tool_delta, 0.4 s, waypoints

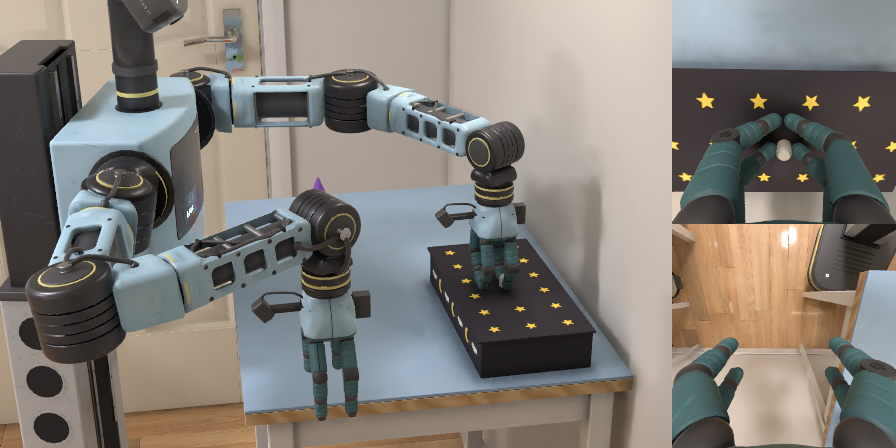R -28 739 1216, 0 100 0, -15 0 99, 95, tips 19 -56 131, 19 55 131, -19 55 131, -19 -55 131. L 226 782 1594, 1 100 1, -15 -1 99, 2, tips 18 8 131, 19 -10 131, -19 -16 131, -19 16 131. Base. Camera 861, -1 39 92, 100 3 0

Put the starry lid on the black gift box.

R500500500500500500499t500500500i500501500m500501500r500500500 L500500495500500500542t500523500i500481500m500489500r500510500
